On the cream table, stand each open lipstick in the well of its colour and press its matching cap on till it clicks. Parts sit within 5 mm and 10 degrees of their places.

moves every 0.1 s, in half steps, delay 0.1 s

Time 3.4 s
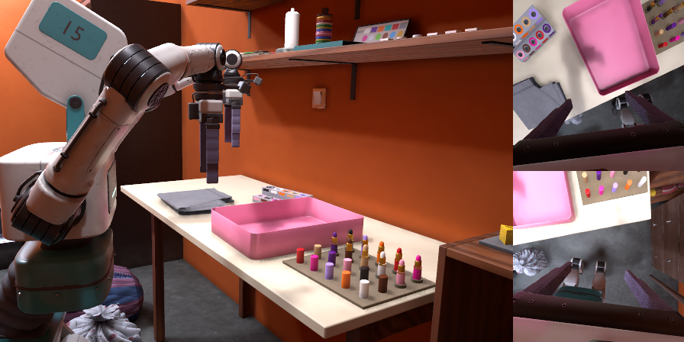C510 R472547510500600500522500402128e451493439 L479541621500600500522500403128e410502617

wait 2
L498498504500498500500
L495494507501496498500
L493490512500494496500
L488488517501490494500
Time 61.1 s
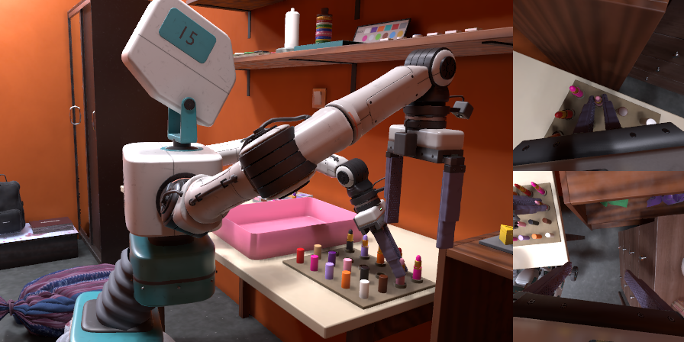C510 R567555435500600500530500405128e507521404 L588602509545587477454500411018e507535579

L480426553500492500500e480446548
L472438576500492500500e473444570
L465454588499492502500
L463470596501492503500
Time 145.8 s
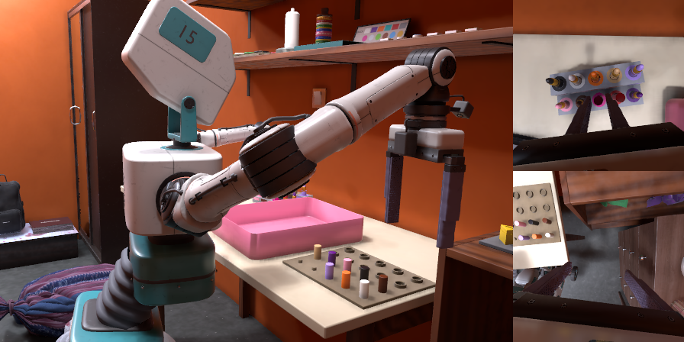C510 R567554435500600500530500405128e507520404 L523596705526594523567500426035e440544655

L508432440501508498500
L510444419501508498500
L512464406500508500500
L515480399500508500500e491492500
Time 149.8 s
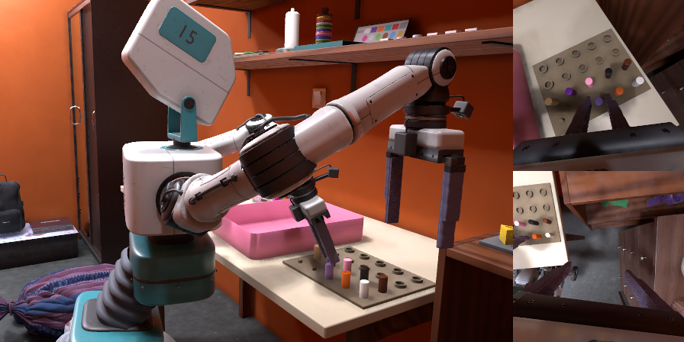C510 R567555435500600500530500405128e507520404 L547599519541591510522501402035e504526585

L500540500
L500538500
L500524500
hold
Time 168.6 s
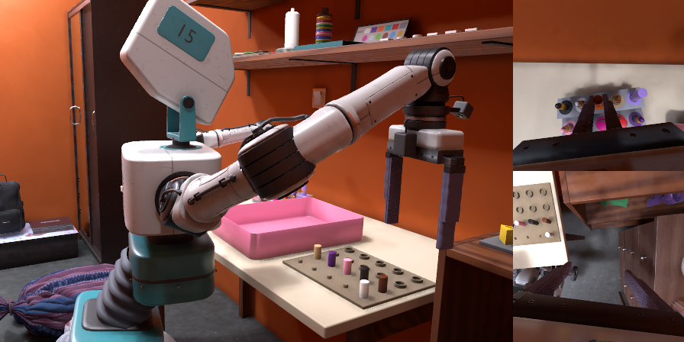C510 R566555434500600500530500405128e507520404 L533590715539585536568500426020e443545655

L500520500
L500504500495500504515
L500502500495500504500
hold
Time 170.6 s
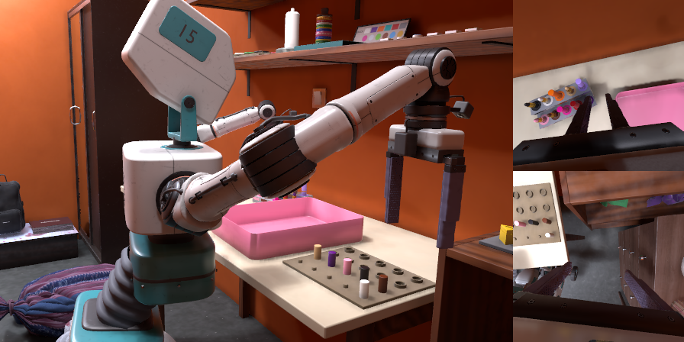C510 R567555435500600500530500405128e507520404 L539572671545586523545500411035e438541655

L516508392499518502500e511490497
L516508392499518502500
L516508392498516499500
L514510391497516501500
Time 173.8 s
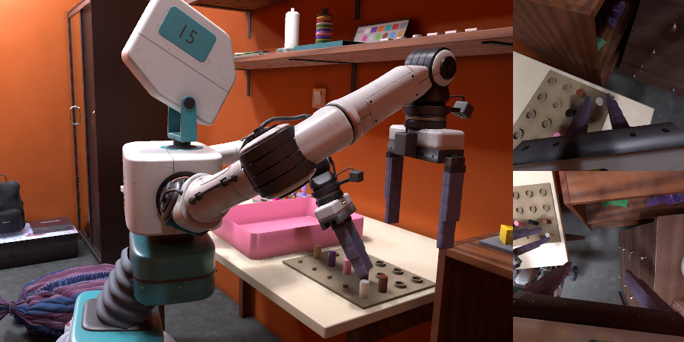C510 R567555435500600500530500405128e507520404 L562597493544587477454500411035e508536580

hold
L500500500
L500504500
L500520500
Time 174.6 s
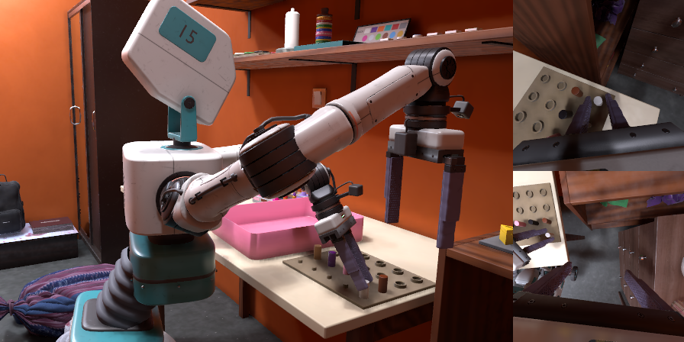C510 R567555435500600500530500405128e507520404 L562605493544587477454500411035e508540580

hold
hold
L500500500500500500465
hold
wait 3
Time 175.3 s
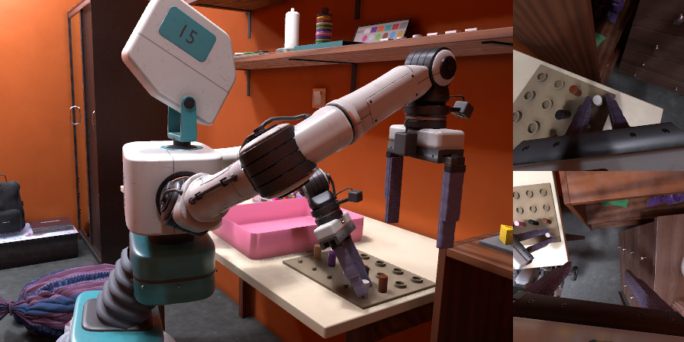C510 R567555435500600500530500405128e507520404 L562608493544586476454499411035e509542580

hold
L499496502
L500476504500498500500
L499454511500494500500
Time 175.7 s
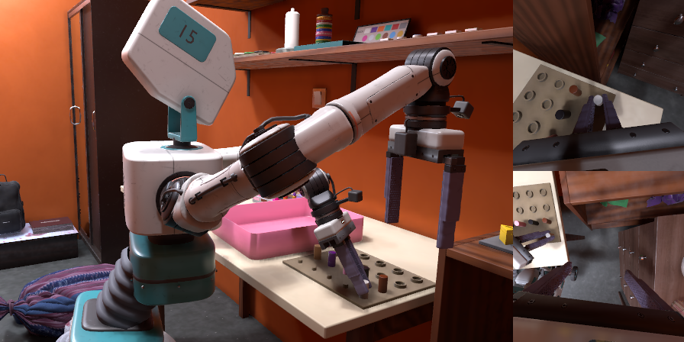C510 R567555435500600500530500405128e507520404 L562607493544586476454500411020e509542580

L493444537502488501500e491460525
L489444569502486501500e486456554
L487454591500486500500e483464573
L485468599500484500500
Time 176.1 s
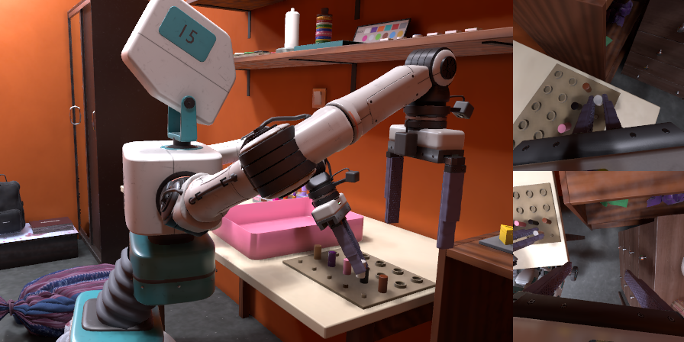C510 R567555434500600500530500405128e507520404 L561596501546587480461500408020e507534586

L483476602502484501500
L483480602501484503500
L485484603499484502500e465488581
L484484605500484500500e460488578
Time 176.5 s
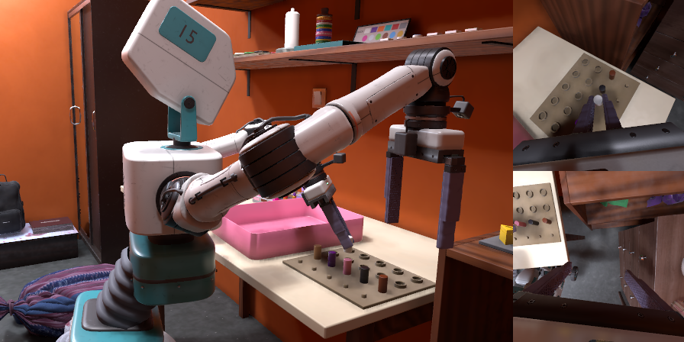C510 R567555435500600500530500405128e506520404 L558590523548586486472500404020e501530604

L484486605502484501500e457492574
L485488603502486501500e452494572
L485490603502486501500
L484490605502484501500
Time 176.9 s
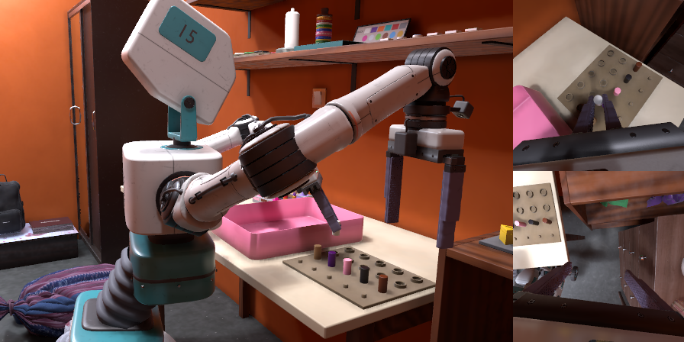C510 R567555435500600500530500405128e506520404 L554587546550586491483500402020e491528622

L484488605502484501500
L484490605499484502500
L484490605499484502500
L483490602502484501500e435506549
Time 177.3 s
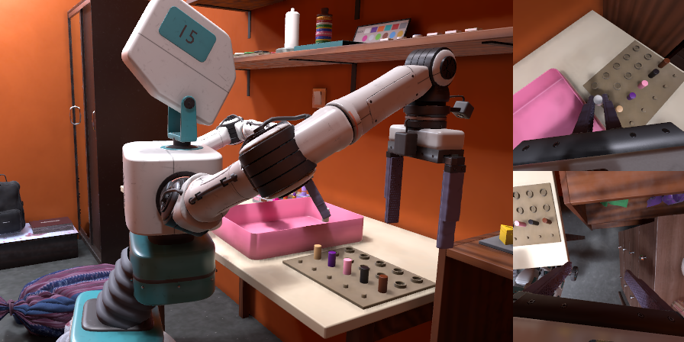C510 R567555435500600500530500405128e507520404 L551584569550586497494499400020e478531636

L483490602502484501500e434504541
L483490602502484501500e432510540
L484490605500484500500e433512534
L484490605500484500500
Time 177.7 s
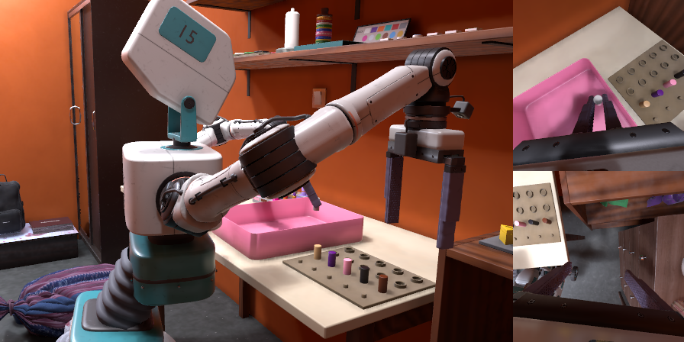C510 R567555435500600500530500405128e507520404 L547582592550587503506499400020e463533646

L484488605502486501500
L485488603502486501500
L485490603502484501500
L482490604500484500500
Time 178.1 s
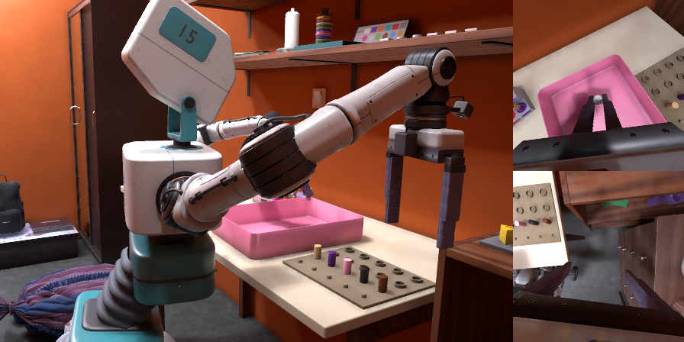C510 R567555435500600500530500405128e507520404 L543579615549587508517499401020e450537652

L484490605500484500500
L484490605502484501500
L485490603503484499500e463506505
L483488602501484498500e469506503
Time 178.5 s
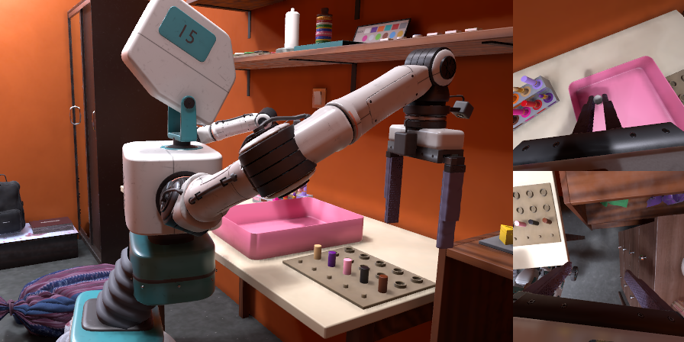C510 R567555435500600500530500405128e507520404 L539577638548587514528499404020e440541655

L482488604500484500500e476508503
L484490605502484501500e481502501
L485490603502484501500
L483490602501484498500
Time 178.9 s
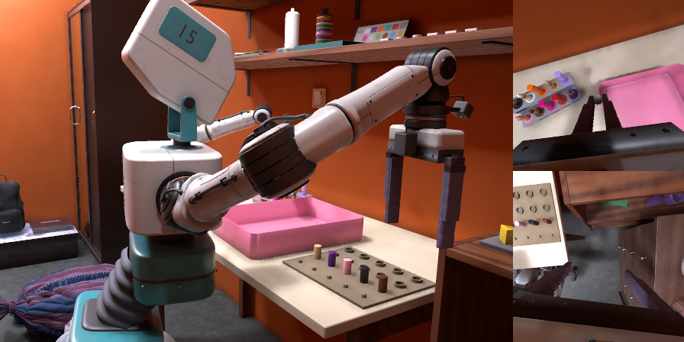C510 R567555435500600500530500405128e506520404 L536575661546587519540499408020e434542655

L482494604501484498500
L484494605502484501500
L485496603502484501500
L485498603502484501500
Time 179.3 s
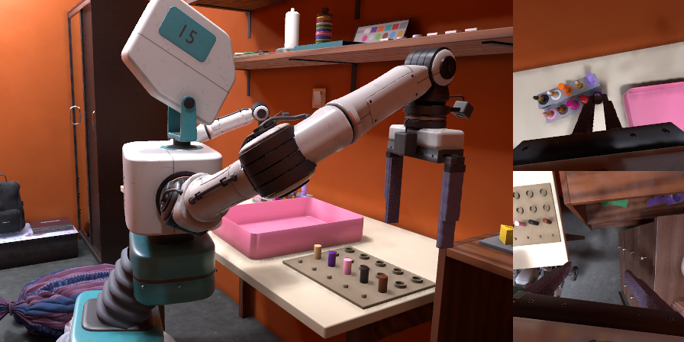C510 R566555435500600500530500405128e506520404 L532573684543587524550499413020e434542655

L484502605503484499500
L484506605503484499500e523490496
L485516603503484499500e530490496
L487524595503486499500e532496495
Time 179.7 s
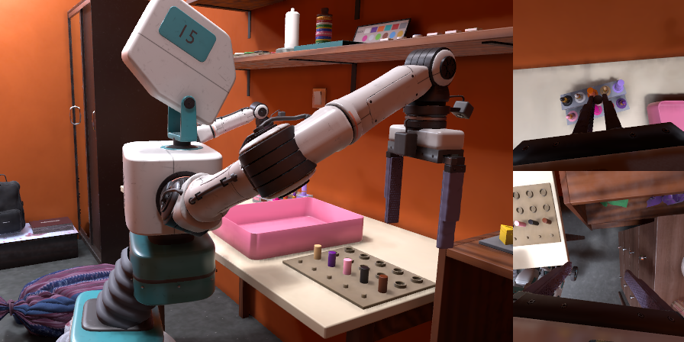C510 R567555435500600500530500405128e506520404 L528574707540587529560499420020e439541655

L490534572502488501500
L493534546502490501500
L497522521
L502506505501498498500
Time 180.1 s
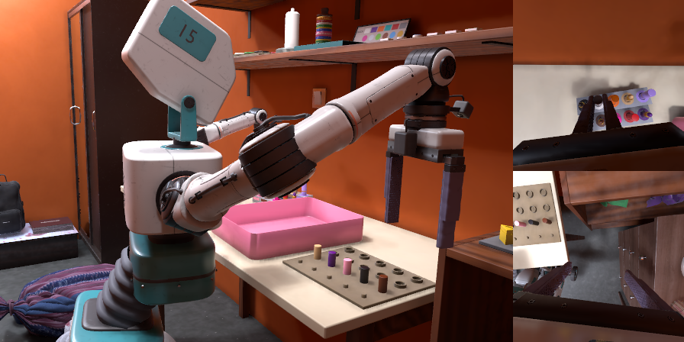C510 R567555435500600500530500405128e506520404 L525581723537587533567500426020e445541654

hold
hold
L500502500
L498510499
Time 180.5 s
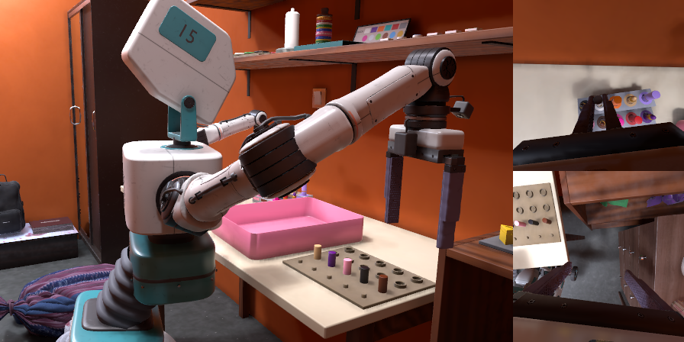C510 R567555435500600500530500405128e506520404 L526581724537587534568500426020e445541654

L497520496
L497528496
L498532499
L500534500
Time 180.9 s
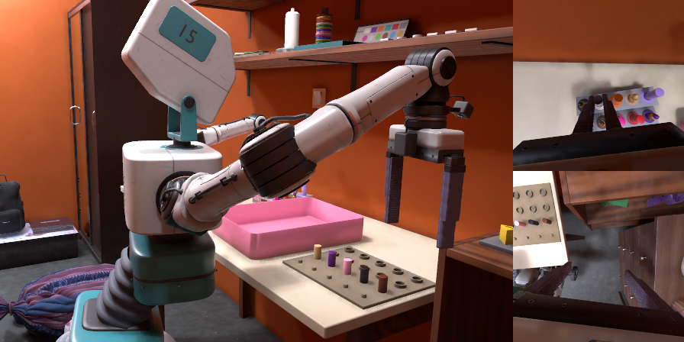C510 R567555435500600500530500405128e507520404 L525586724537587534568500426020e443543655

L502530501
L500522500
L498518499
L500524500
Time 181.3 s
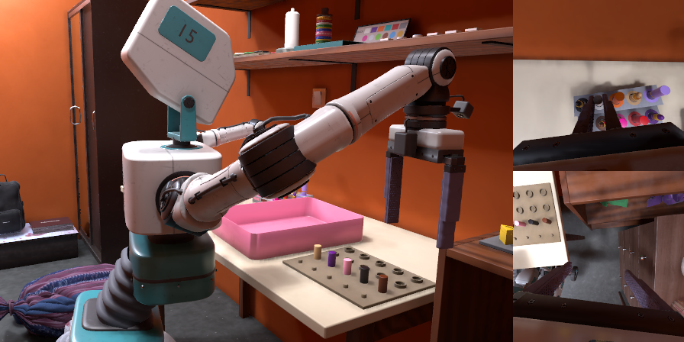C510 R566555434500600500530500405128e507520404 L525590724538586534568500426020e442545655

L497528501
L498532499
L500534500
L499538502
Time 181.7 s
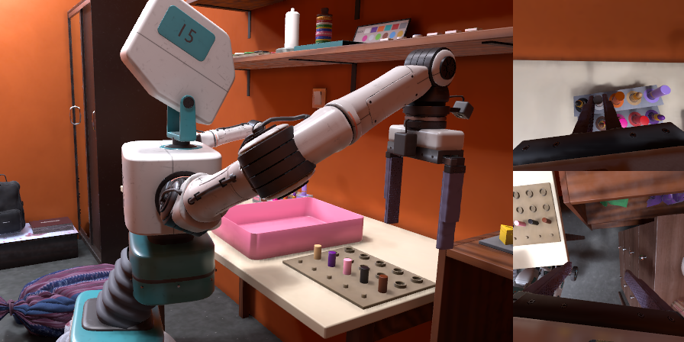C510 R566555434500600500530500405128e506520404 L525590723539585535568500426020e441546655

L499540502
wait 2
L499522502
L499508502494502506516
L500506500
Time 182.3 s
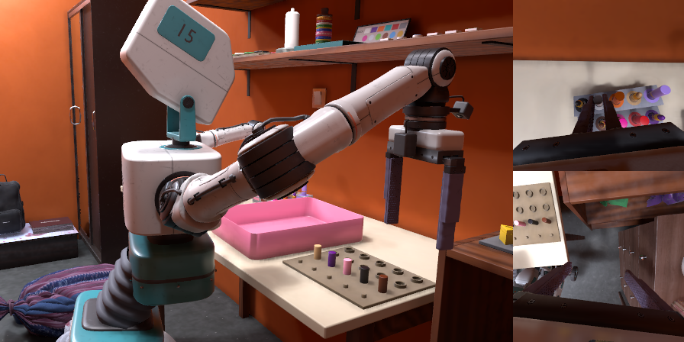C510 R566555434500600500530500405128e506520404 L525590724539585535568500426020e441546655

L500504500499500502500
hold
hold
hold
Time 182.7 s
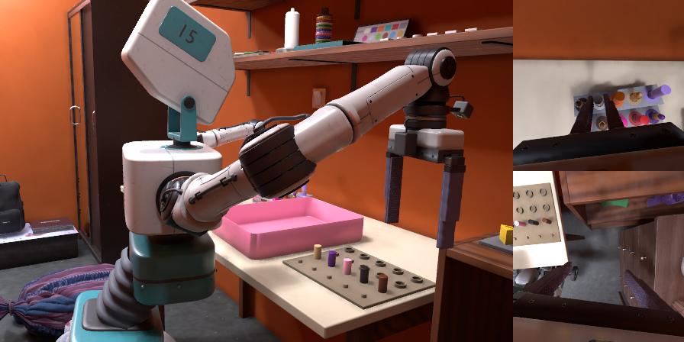C510 R566555435500600500530500405128e506520404 L525591724537586534567500426035e442546655

L501496498
L499476497
L501452494
L503436470
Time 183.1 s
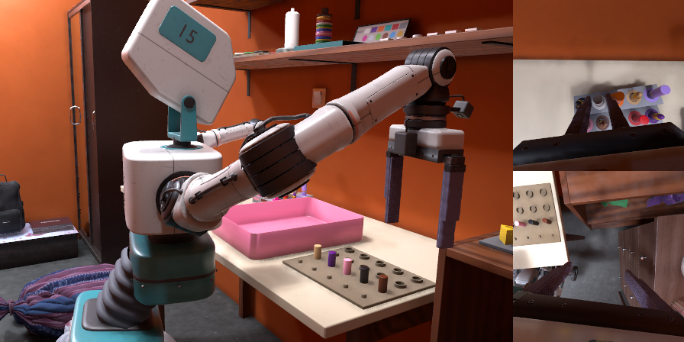C510 R567554435500600500530500405128e506520404 L525589724537586534567500426036e442545655

L508432440
L508446418
L510466403
L511482397
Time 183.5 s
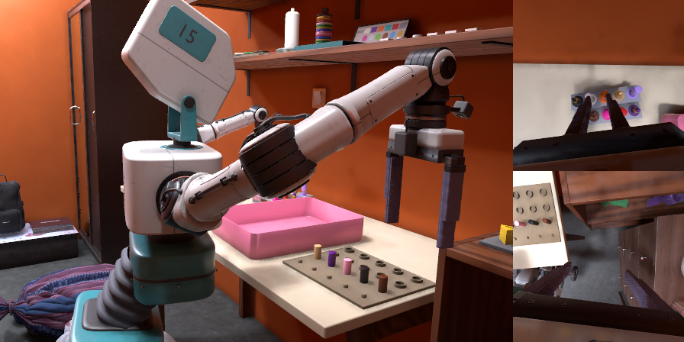C510 R567555435500600500530500405128e507520404 L527575712537586534567500426036e439542655

L512492395e479496500
L512498395
L513502393
L513508393
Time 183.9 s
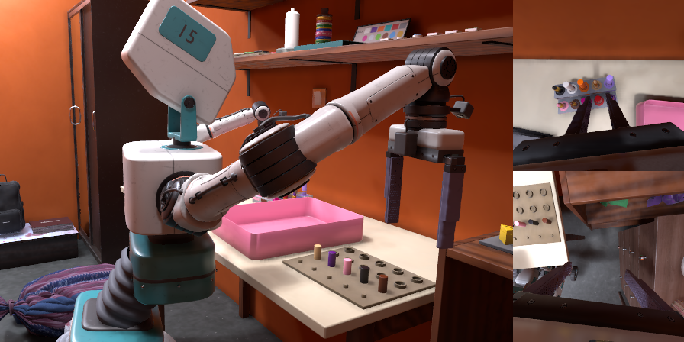C510 R567555435500600500530500405128e507520404 L529572689537586535567500426036e434542655

L513510393
L514510391
L514512391e523486496
L511512392
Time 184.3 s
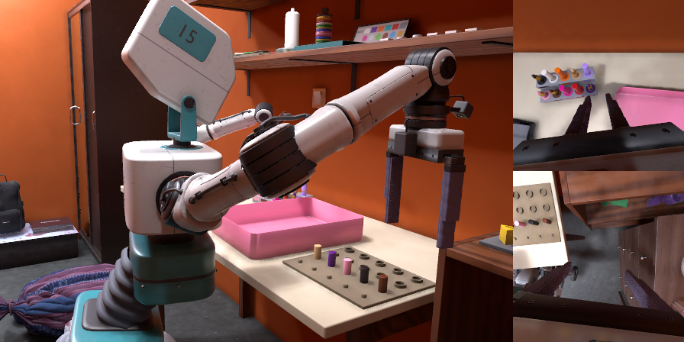C510 R567555435500600500530500405128e507520404 L532574666537586535567500426036e437541655

L512510395
L512514395
L513514393
L513510393e555476482
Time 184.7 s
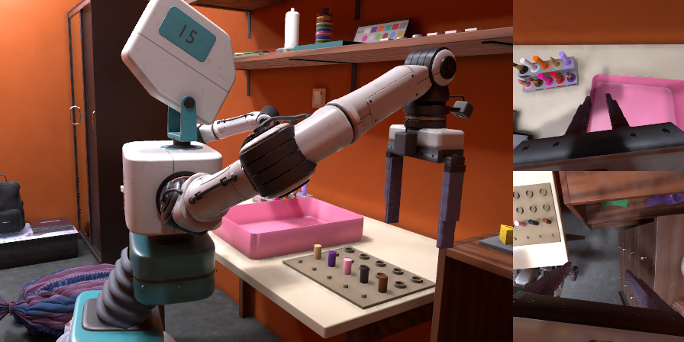C510 R567555435500600500530500405128e507520404 L534577642537586534567500426036e445538653

L512510395e561472476
L512510395e565476474
L512512395e570480468
L512512395e575480459
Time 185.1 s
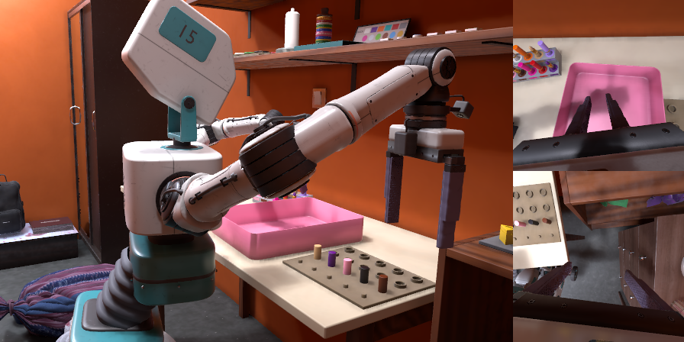C510 R567554435500600500530500405128e507520404 L537579619537586534567500426036e459533648

L512512395e577482451
L513510393e575478443
L512510395
L512512395
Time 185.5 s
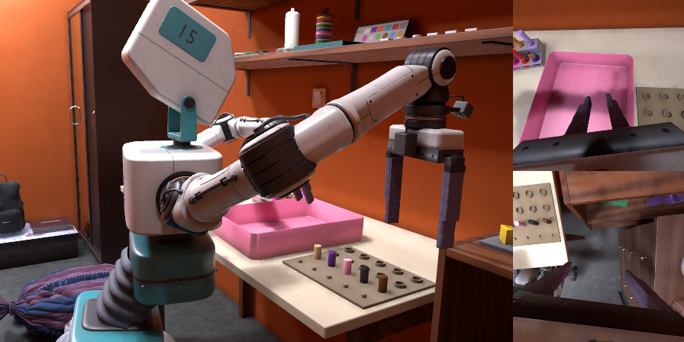C510 R567555435500600500530500405128e506520404 L539581596537586534567500426036e476528637

L512516395
L512520395e558482420
L512526399e546472416
L512536404e543488417
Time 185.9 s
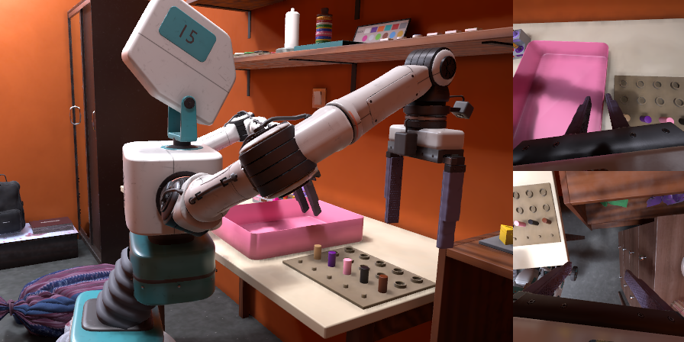C510 R567555435500600500530500405128e507520404 L542585573537587534568501426036e491525620

L509548413
L508552440
L504548468
L502530488
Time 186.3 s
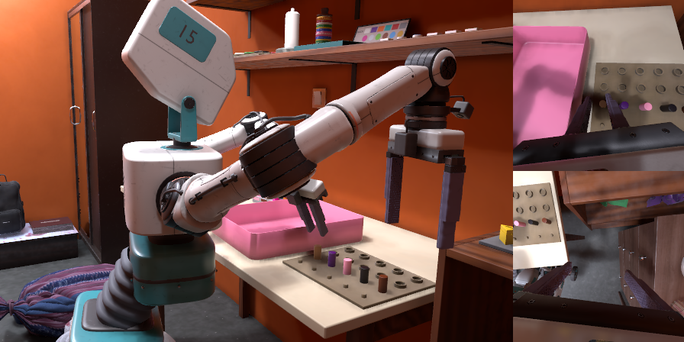C510 R567555434500600500530500405128e507520404 L544594555536586535568501426036e500526603

hold
hold
hold
hold
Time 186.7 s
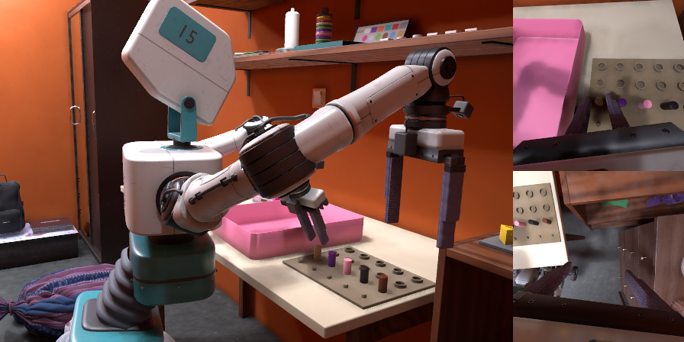C510 R567555435500600500530500405128e507520404 L544598553537587534567500426036e501528602

L501518503
L503536504
L503544504
L500540500
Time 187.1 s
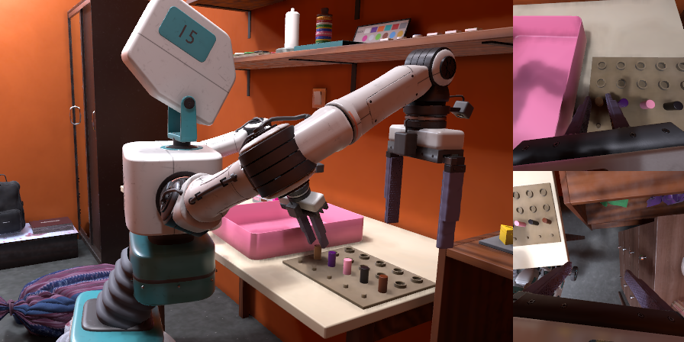C510 R567555435500600500530500405128e507520404 L544602553537587534567500426036e502530603

L500524500
hold
L500500500
L500500500500500500465
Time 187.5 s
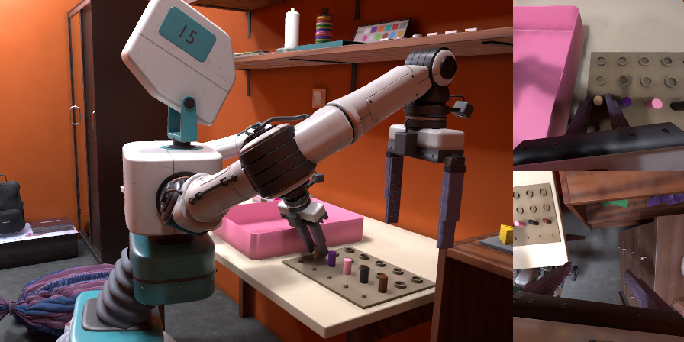C510 R567555435500600500530500405128e507520404 L544607554537587534567500426036e503533602

hold
hold
hold
hold
hold
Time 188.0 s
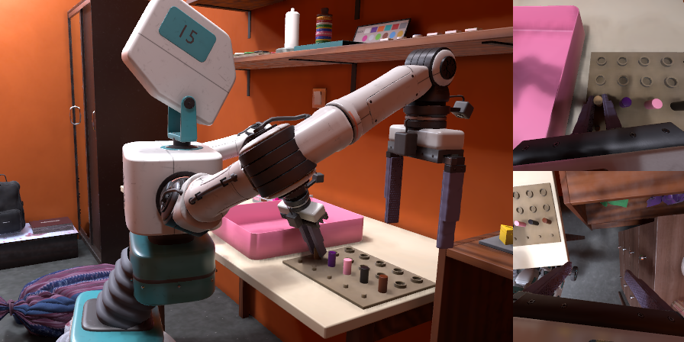C510 R567555435500600500530500405128e507520404 L544607554537587534567500426020e503533602

L500496500
L500476500e495482502
L500452504e488470509
L499428515e480462519
L499416531e471458532
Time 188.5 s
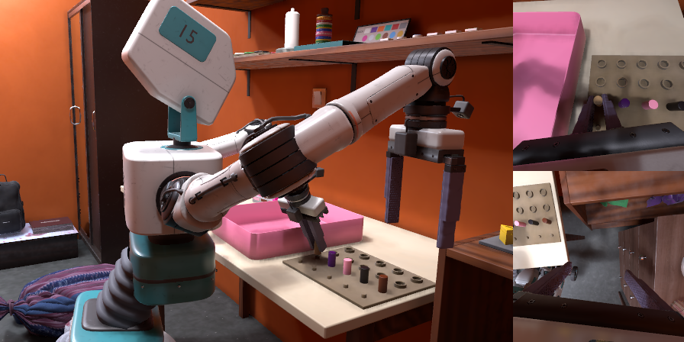C510 R567555435500600500530500405128e507520404 L544602554537587534567500426020e502530603

L498418554
L499430572
L499446586
L498458595
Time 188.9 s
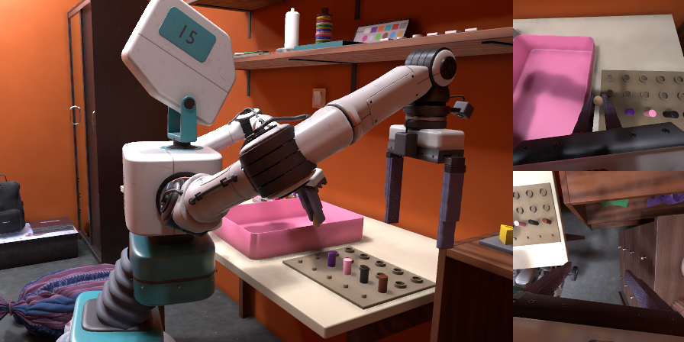C510 R567555435500600500530500405128e507521404 L544585565537587533567500426020e494522613

L499468598
L498474599e439500569
L497480601
L499486602
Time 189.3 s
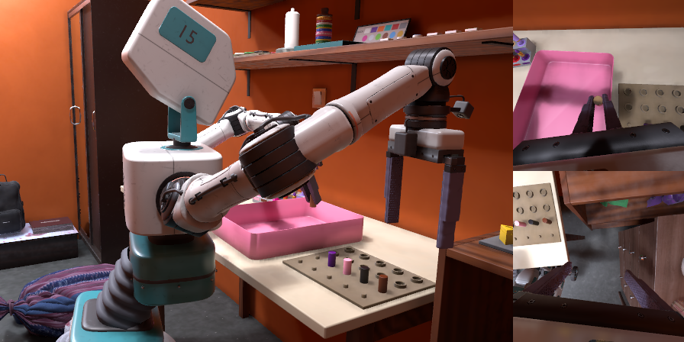C510 R567555435500600500530500405128e507520404 L544577586537587533567500426020e482522629

L498492604
L498494604
L498494604e440520543
L498496604e441518536
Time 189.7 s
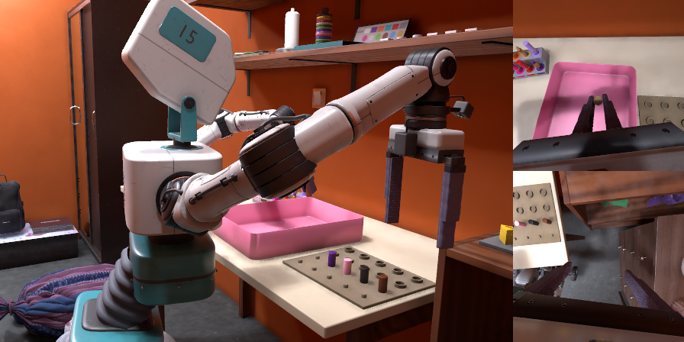C510 R567555435500600500530500405128e506520404 L543575609537587533567500426020e468527642

L498496604e444518531
L498498604
L498498604
L498498604
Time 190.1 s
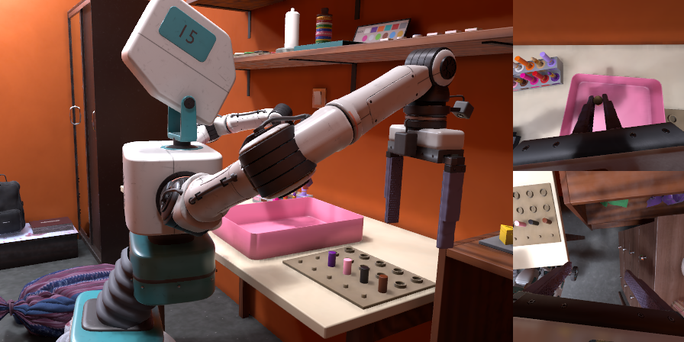C510 R567555435500600500530500405128e506520404 L543574632537587533567500426020e456531649

L498498604
L499498602
L499500602e476508507
L498500604
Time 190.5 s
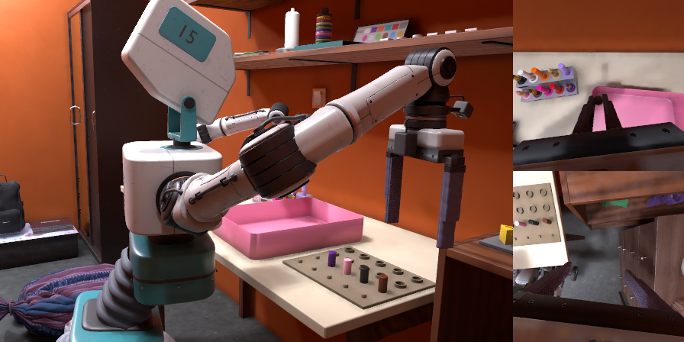C510 R567555435500600500530500405128e506520404 L543574655537587533567500426020e448536652

L498500604
L498504604
L501506603
L499508602
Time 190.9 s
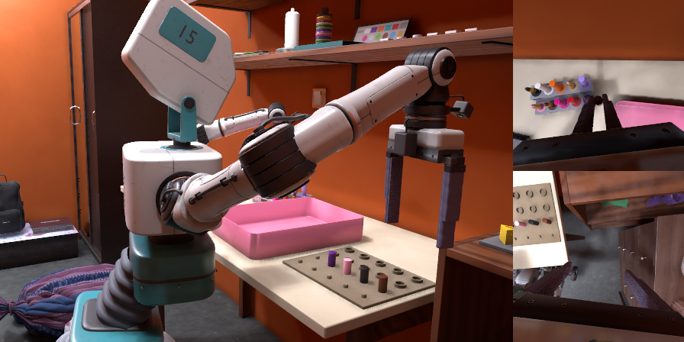C510 R567555435500600500530500405128e507520404 L542574677537587533567500426020e445538653

L497514601e514502499
L500520596e518502496
L501526573e520504497
L501528548
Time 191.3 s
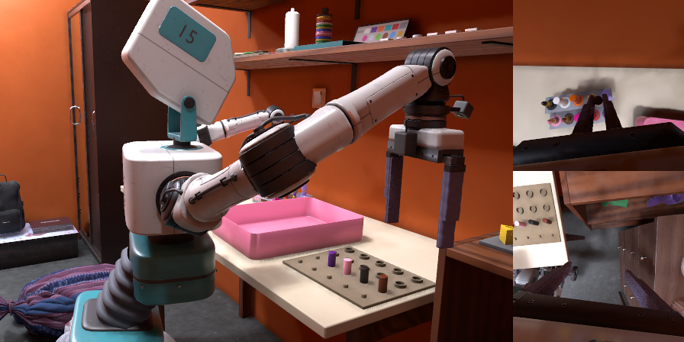C510 R567554435500600500530500405128e506520404 L542577700537587533567500426020e449539653

L501516523
hold
L500500500
hold
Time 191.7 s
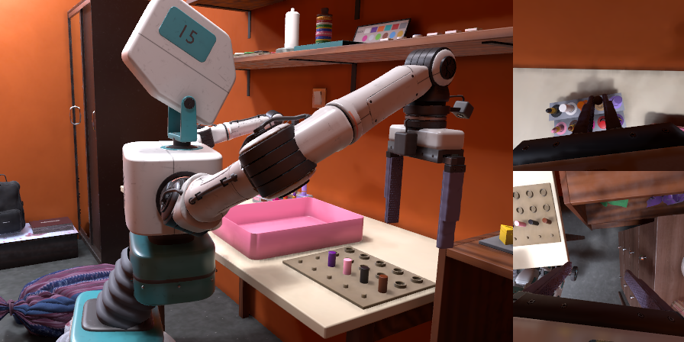C510 R567555435500600500530500405128e507520404 L542581706537586534567500426020e450540653

L500502500
L498510499
L498520499
L500530500
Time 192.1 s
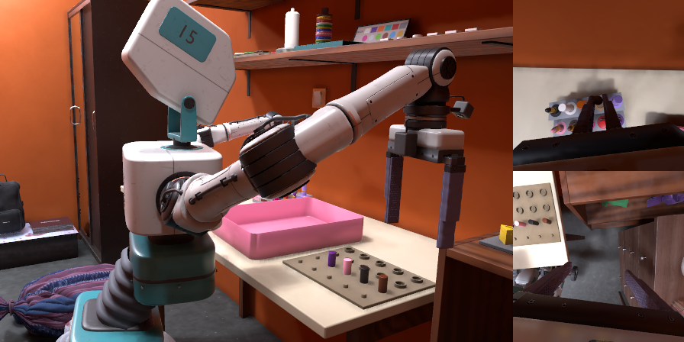C510 R567555435500600500530500405128e507520404 L541583706537586534567500426020e450540653

L501534498
L501532498
L500530500
L500522500
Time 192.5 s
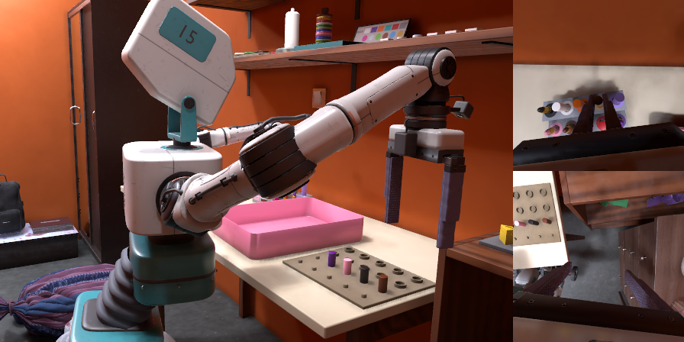C510 R567555435500600500530500405128e507520404 L542590706537586534567500426020e449543653

L498518499
L498524499
L497530501
L497534501
